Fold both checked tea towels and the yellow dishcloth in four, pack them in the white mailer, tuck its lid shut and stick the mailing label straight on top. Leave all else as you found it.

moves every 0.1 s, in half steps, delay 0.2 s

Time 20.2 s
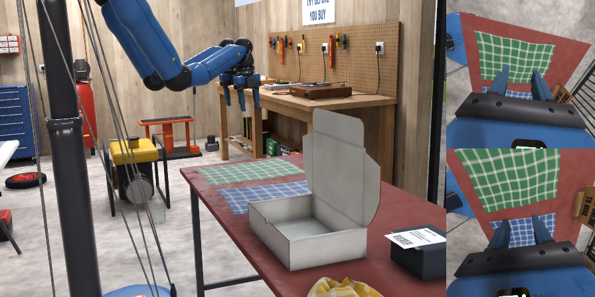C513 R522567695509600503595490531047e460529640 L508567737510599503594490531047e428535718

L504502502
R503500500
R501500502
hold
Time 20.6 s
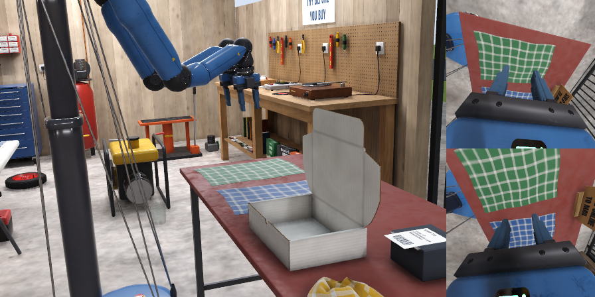C513 R522567695509600503594490531047e460529640 L508567737510599503594490531047e428535718

R497498500
hold
R500504500 L502504499
R500514500e500514500 L502514499e503512500
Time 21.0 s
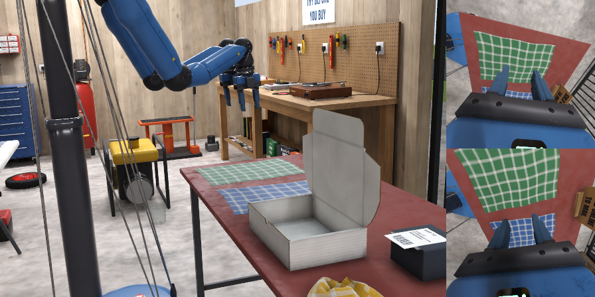C513 R522567695509600503594490531047e460529640 L508567737510599503594490531047e428535718

R500528500e500530500 L500528500e503530500
R500540500e500542500 L500540500e500540500
R500548500e499544498 L500548500e499542498
R500552500e497544497 L500552500e497542500
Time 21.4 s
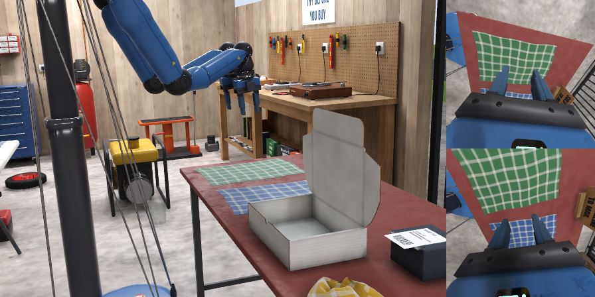C513 R522573695509600503594490531047e460535640 L508573737510599503594490531047e428540718

R499544498e499542498 L498544501e500540500
R499538498e500540500 L498538501e500540500
R500536500e500540500 L499536498e502540499
R500540500e500540500 L499538498e502540499
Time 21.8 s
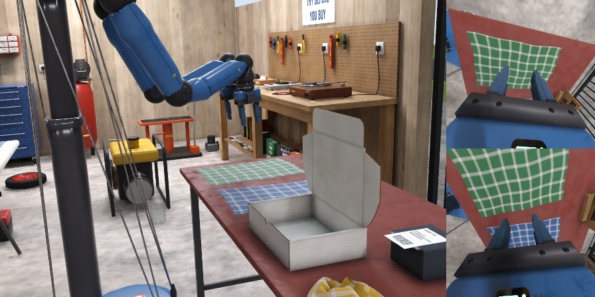C513 R522584695509600503594490531047e459544640 L508584737510599503594490531047e428550718

R500540500e500540500 L500540500e500540500
R500538500e500540500 L500540500e500540500
R500538500e500540500 L500538500e502540499
R500532500e501540502 L500532500e503538500
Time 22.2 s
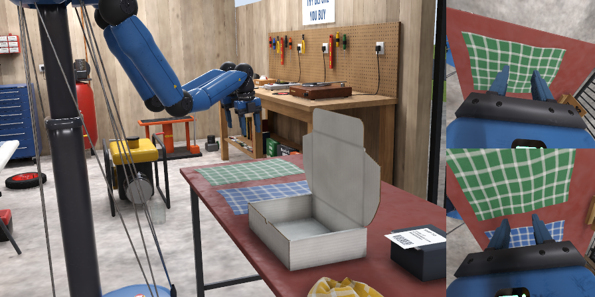C513 R522593695509600503594490531047e460553640 L508593737510599503594490531047e428559718

R500520500e501532502 L500520500e506532501
hold
hold
hold
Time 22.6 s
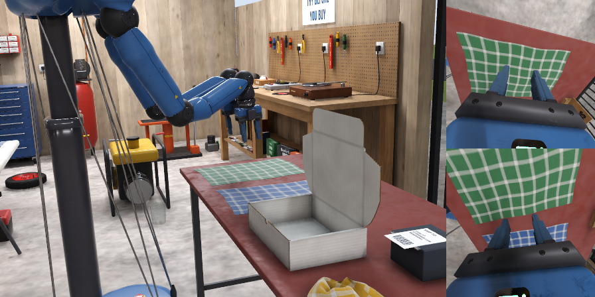C513 R522597695509600503594490531047e460559641 L508597737510599503594490531047e429565718

hold
hold
R509538498498500504500 L507538499499500506500
R517576499498500507500 L517576499499500508500
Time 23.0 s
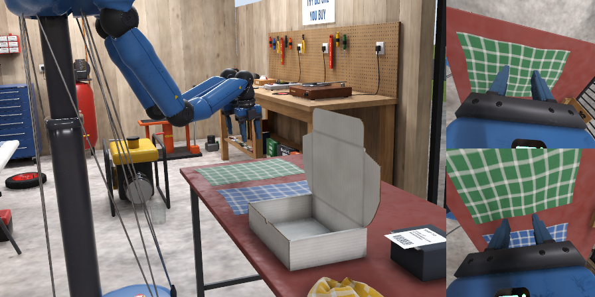C513 R522597695509600503594490531047e460559641 L508597737510599503594490531047e429565718

R523590499498500510500 L520590499496500508500
R523590499498498510500 L520590499496498508500
R517586499498498507500 L516586500498498507500
R513580500498500504500 L513580500498500504500
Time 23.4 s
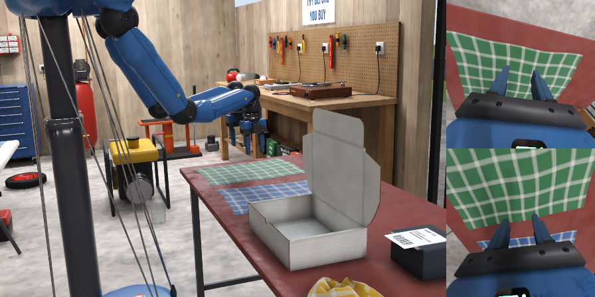C513 R526613695503600501595496532047e463557641 L511613737504600501595496532047e431564718

R507568499 L507570499500500503500
R504556499 L503556500
R503542500 L502540499500500500500
R500528500500500500500 L500526500
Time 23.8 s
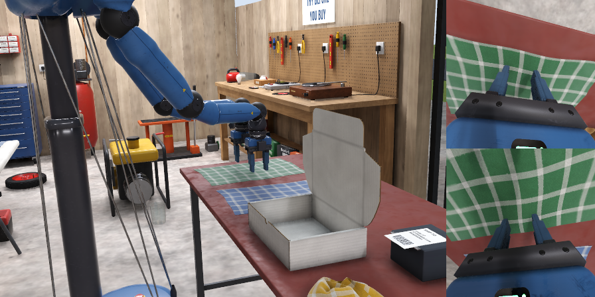C513 R528631695500600500595500532047e469552645 L514631736499600500595500532047e437561720

R500514500 L500514500
hold
hold
hold
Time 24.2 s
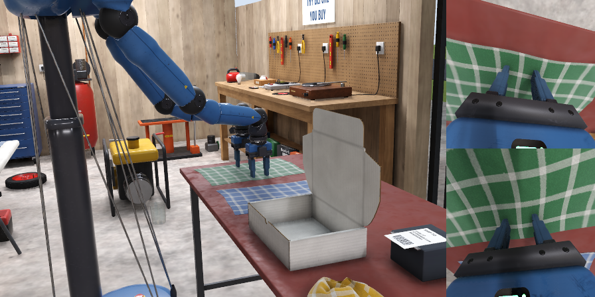C513 R528634695500600500595500532047e471550646 L514634736500600500595500532047e438560720

R499510498500500500490 L497510500500500500490
R499510498500500500490 L497510500500500500490
R499510498500500500490 L497510500498500501490
L498510501500500500490
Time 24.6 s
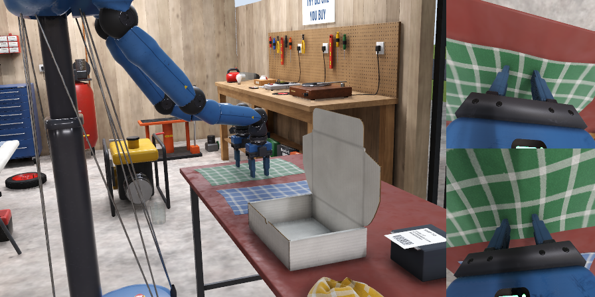C513 R528634695500600500595500532047e471550646 L514634736500600500595500532040e438560720

L498510501500500500490
R499510498500500500490 L498510501501500502490
R499510498500500500490 L498510501501500502490
R499510498500500500494
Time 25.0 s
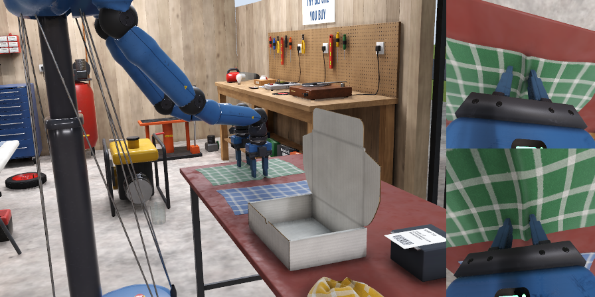C513 R528634695500600500595500532034e471550646 L514634736500600500595500532028e438560720

L500510500500500500497
hold
R502510499498500501490 L498510501498500501490
R502510499498500501490 L498510501498500501490
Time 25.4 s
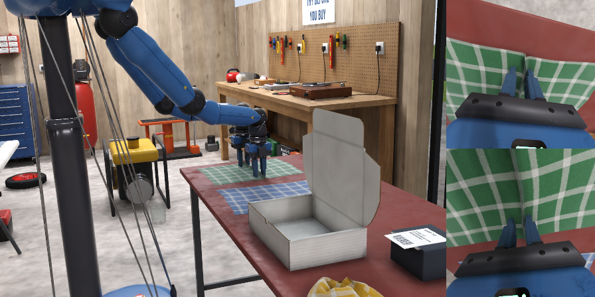C513 R528634695500600500595499532022e470550646 L514634736500600500595500532022e438560720

R499510498500500500493 L498510501501500502493
R499510498500500500493 L498510501501500502494
hold
hold
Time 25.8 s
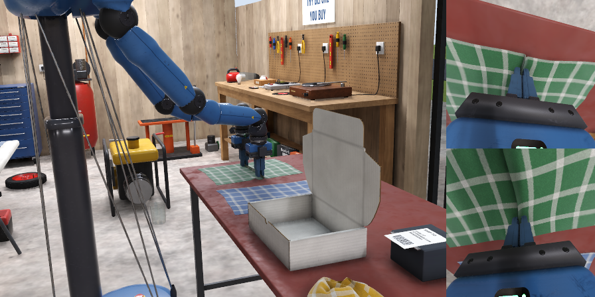C513 R529634695500600500595499532006e471550646 L514634737500600500595500532005e438560720

hold
R497510497498500501490
hold
hold
hold
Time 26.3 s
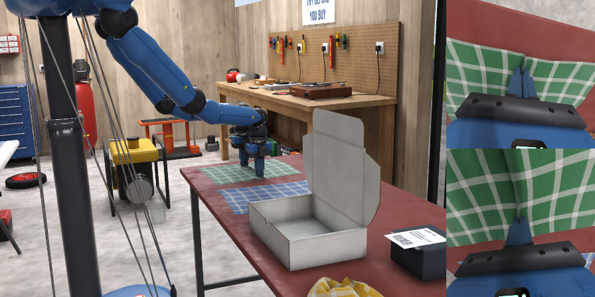C513 R529634695501600500595499532002e471550646 L514634737500600500595500532005e438560720

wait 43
R496480498500500500500 L497478497500500500500
R496446498 L497446497
R498418501502500496500 L500418497502500496495
R498404501501500494500 L499404498503500495500
R497398500501500494500 L497398497502500496500
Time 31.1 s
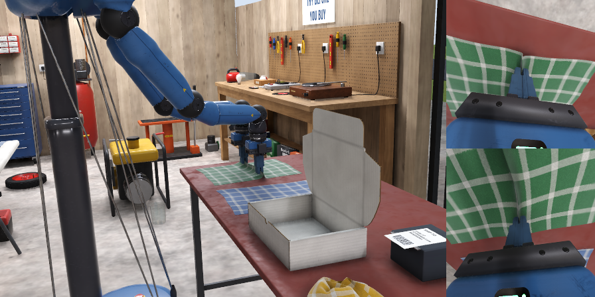C513 R528629695501600500595499532002e468553644 L514629736500600500595500532004e436561719

R498394501502500493500 L500396500501498494500
R502400509502496493500 L498402504502494493500
R507408520502490496500 L495410509503490495500
R512420537503480495500 L491422518504480492500
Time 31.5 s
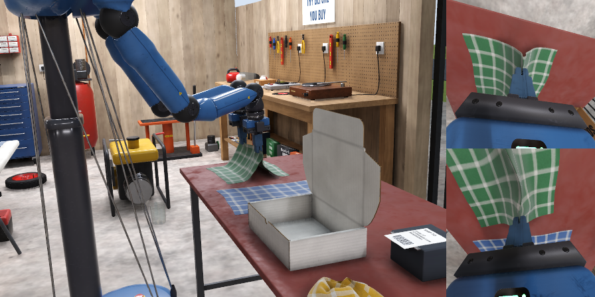C513 R528604695507600503594493533002e465556642 L514604736506600502594493533002e434562719

R517436551503470495500 L488436526504470489500
R522452570503462495500 L481452534505462488500
R528464583505454493500 L478464539507454486500
R530474589506448492500 L475474542506450485500
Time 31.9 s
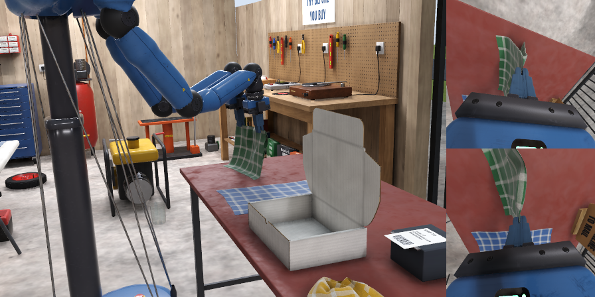C513 R532588705510599506586489549002e470548650 L512588740513599507586485549002e433563720

R526482585508448494500 L471482537505450488500
R517492564508456494500 L470492520504456492500
R508502538508464494500 L466504503503464495500
R495518507508472494500 L463518481504474499500
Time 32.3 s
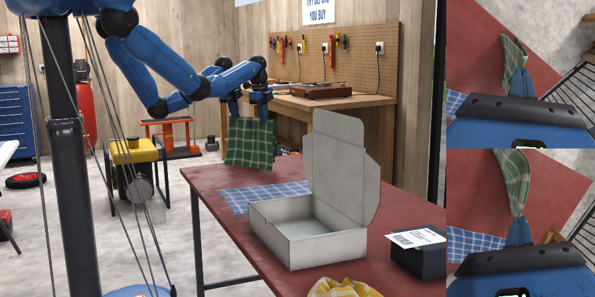C513 R537583722510599513565483574002e475538658 L507583748518597516564476573002e429565720

R484530477508482494500 L462532461504482502500
R473546452509490495500 L461544444504488505500
R467554439509496495500 L460554434505494506500
R465560433509500495500 L462560433507498502500
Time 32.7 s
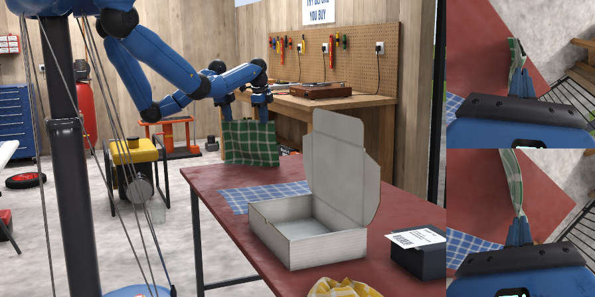C513 R536588723512597522546475585002e471545653 L498588743515596523545473585002e418569715

R466562434509500495500 L465560436507500496500
R465564436509500495500 L466562437508500494500
R464562439509500495500 L466562437510502494500
R467562439509500495500 L466562437510502494500
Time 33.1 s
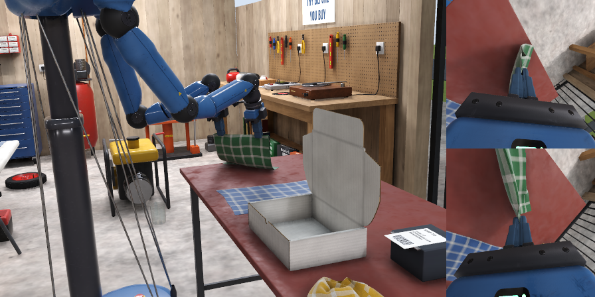C513 R528601708515595529544468584002e459561637 L490601729514595528544468584002e404572710

R467562439510500494500 L467560439509500495500
R469562438510500494500 L467562439509500495500
R467560439510500497500 L467560439508500494500
R468558440509500495500 L468556440508500494500
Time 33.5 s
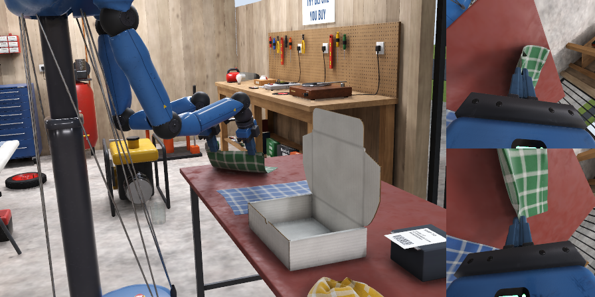C513 R522613696519592535543461581002e448568627 L483613716518592535543461581002e395573709

R469554445507500496500 L471554446507500496500
R474546454506500498500 L476546452
R479538460503500497521 L479538460502500499521
R488522476 L488522476
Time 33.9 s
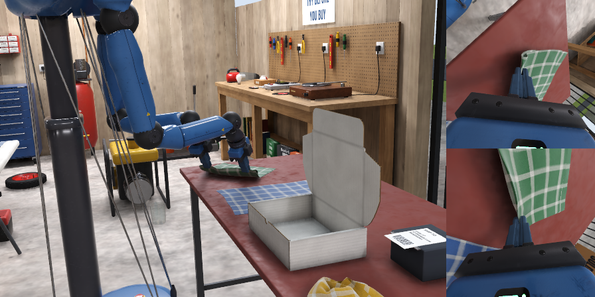C513 R514627682521588541541453578002e433573613 L476628702521588542541453578002e390573710

hold
hold
hold
R500500500
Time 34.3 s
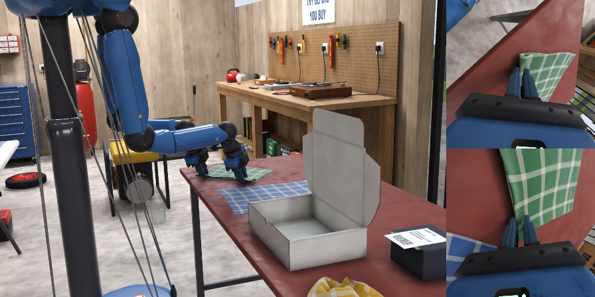C513 R512631678522588542541452578023e431573611 L474631698522588543541452578022e390573710

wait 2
R500500500
hold
L497498500
R499498498
hold
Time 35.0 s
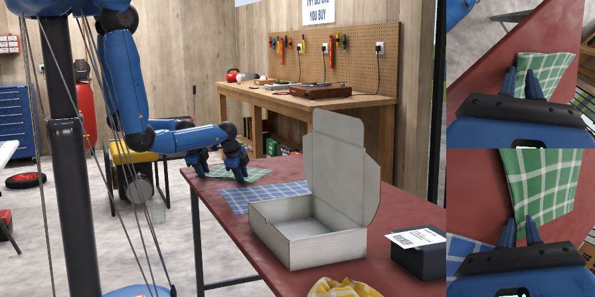C513 R512631678522588542541452578023e431573611 L474631698522588542541452578023e390573710

hold
hold
R492476491497498500500 L496476493500504500500
R486452480493492498503 L498452488498510501503
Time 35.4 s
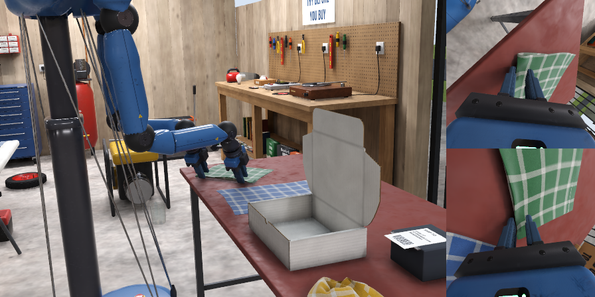C513 R512631678522588542541452578023e431573611 L473631698522588542541452578023e390573711

R484450484486480496500 L511448507495524507500
R484456493476468494507 L526456528492536512507
R484460500470460492500 L536462540489542515500
R487464503467456491511 L541464546489546515506
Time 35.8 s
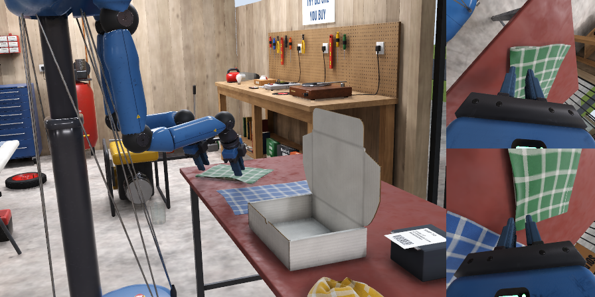C513 R508621674520591536527460588023e430573611 L476621699524591535556458571028e389573711

R488466507467450491500 L545464554487552516500
R485468510467446491504 L549466555489556517504
R484468516468444493500 L554468552490558516500
R482470523471444496503 L554472549493560516503
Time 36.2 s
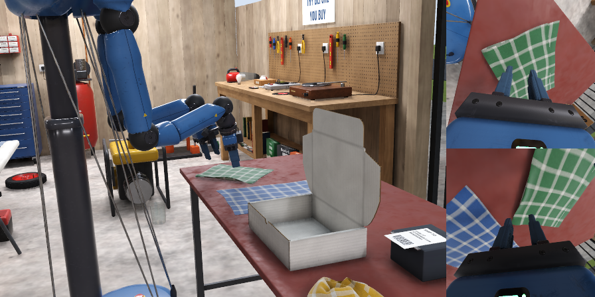C513 R505613676517597518489483598038e435572616 L486613711523596516584472547038e395573710

R480474529474442501500 L556472545496562517500
R479474534478440502503 L559474539497562515503
R478476539483440504500 L562476534499562514500
R476478543484438508503 L563476531500564513503
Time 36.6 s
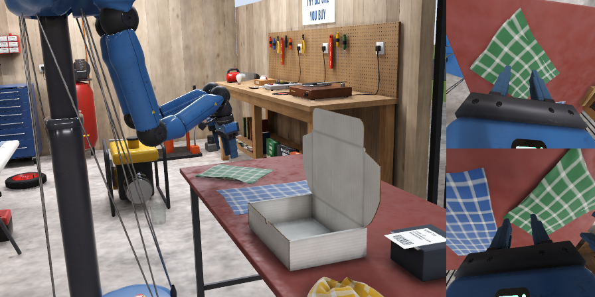C513 R501608681513599507452501588044e439571621 L497608720516599504598484510044e408572711

R476478546485436510500 L564476530502564512500
R478478542488440510500 L559480527502560512500
R485486526492464506500 L537486516501536507500
L511494504501512502500
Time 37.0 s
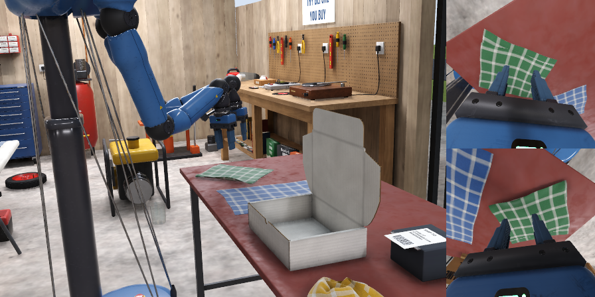C513 R496602691506600498414506551047e445567633 L512602727505600498591495458047e433563716

L499498498
hold
hold
hold
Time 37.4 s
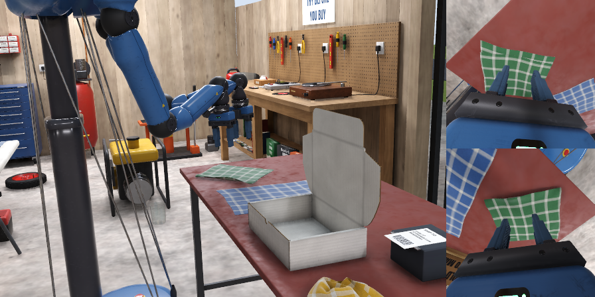C513 R495602692505600497412505547047e445567634 L514602728504600498588496453047e435562717

R495544494506500501500 L500544500494500505500
R489586483511500501500 L499584498489502512500
R488598479511502501500 L497596497487502513500
R489592483508502501500 L497590497491502511500
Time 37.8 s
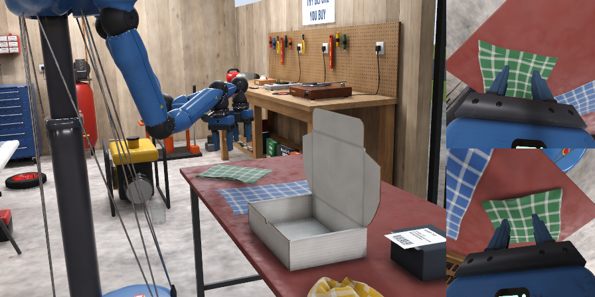C513 R494609691504600500412504547047e444568632 L513609728501600495588497453047e435562717

R491582486507502499500 L499582498492502506500
R494570492506500501500 L500570500
R497552497503500500500 L500552500498500501500
R500534500 L499534498
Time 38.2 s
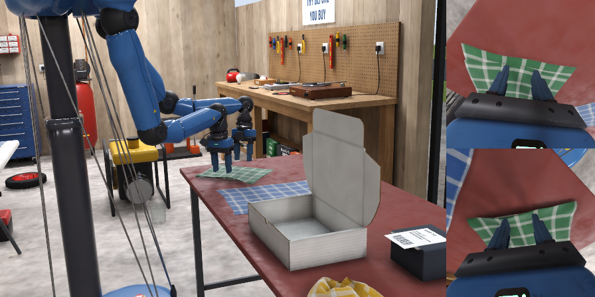C513 R492628688504600506412500548047e438571624 L513628727493599488588500452047e439559719

R499518498 L499516498
hold
R499506498500500500490 L497506500500500500490
R500506500500500500490 L498506501500500500490
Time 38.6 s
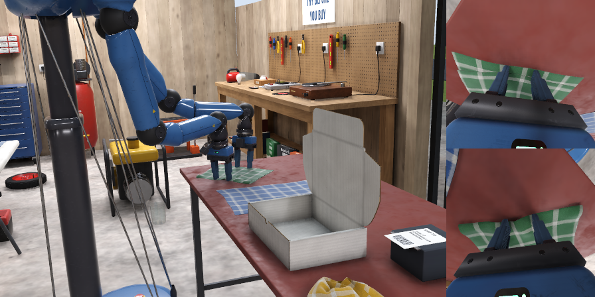C513 R492634688504600507412500548047e438571623 L513633727493599488588500452047e441558719

R500506500498500501490 L497506500500500503490
R500506497497500500490 L497506500500500503490
R500506497499500498490 L499506498500500500490
R502506499500500500490 L497506500500500500490
